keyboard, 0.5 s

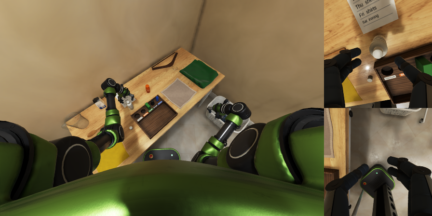R 385 739 313, 12 98 17, 82 0 -58, 36, tips 0 -27 145, 12 26 146, -12 26 146. L -303 816 472, -5 100 -1, 96 5 26, 66, tips 0 42 146, 12 -41 147, -12 -41 146. Base. Camera 970, 0 90 44, 100 0 0

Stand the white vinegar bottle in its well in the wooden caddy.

L> f26 s1
